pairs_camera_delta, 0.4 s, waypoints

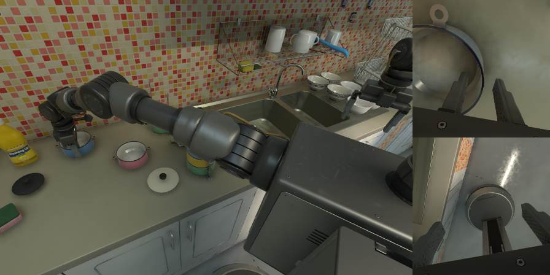R 503 -52 646, -7 75 66, 86 38 -34, 110. L -536 54 847, -7 75 66, 46 61 -64, 36. Base. Camera 678, 7 -75 -66

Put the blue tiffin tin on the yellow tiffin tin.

L: position x=+0 y=+0 z=+0 rotation rx=+0.0 ry=+0.0 rz=+0.2 grip=-36 | base forward=+0 left=+0 turn_left=+0.0
